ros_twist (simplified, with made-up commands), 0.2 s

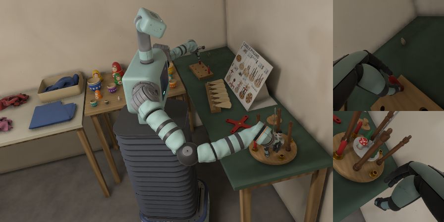R 574 -272 943, -1 0 -100, 72 70 0, 35, tips 12 15 104, 18 63 106, 4 63 105. L 175 853 870, 24 10 -97, 19 -98 -5, 13, tips 13 -21 105, 13 -57 106, 5 -36 62. Base. Camera 417 -1263 1897, -22 79 -57, 97 16 -16

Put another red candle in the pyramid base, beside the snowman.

right_twist: {linear: {x: 0.000, y: 0.000, z: 0.000}, angular: {x: 0.00, y: 0.00, z: 0.00}}
right_gripper: {position: 0.035}
right_thumb: {thumb_x: 0.000, thumb_y: 0.000, thumb_z: 0.000}
right_index: {index_x: 0.000, index_y: 0.000, index_z: 0.000}
right_middle: {middle_x: 0.000, middle_y: 0.000, middle_z: 0.000}
left_twist: {linear: {x: 0.001, y: 0.000, z: -0.015}, angular: {x: 0.00, y: 0.00, z: 0.00}}
left_gripper: {position: 0.006}
left_thumb: {thumb_x: 0.000, thumb_y: -0.019, thumb_z: -0.001}
left_index: {index_x: 0.000, index_y: 0.019, index_z: 0.001}
left_middle: {middle_x: 0.000, middle_y: 0.000, middle_z: 0.000}
cmd_vel: {linear: {x: 0.000, y: 0.000}, angular: {z: 0.00}}
